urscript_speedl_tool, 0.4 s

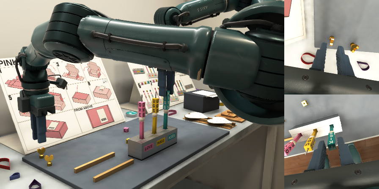R 72 192 894, 1 100 0, 67 0 74, 25. L -273 295 786, -1 100 1, 67 2 -74, 21. Base. Camera 370, 0 22 98, 100 -1 0

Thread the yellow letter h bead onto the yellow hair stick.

speedl(in_tool([0.116, -0.019, 0.006, 0.00, 0.00, -0.04]), a=5) # right
rq_move(197) # right
speedl(in_tool([0.000, 0.000, 0.000, 0.00, 0.00, 0.00]), a=5) # left
rq_move(206) # left
set_base([0.000, 0.000, 0.000])
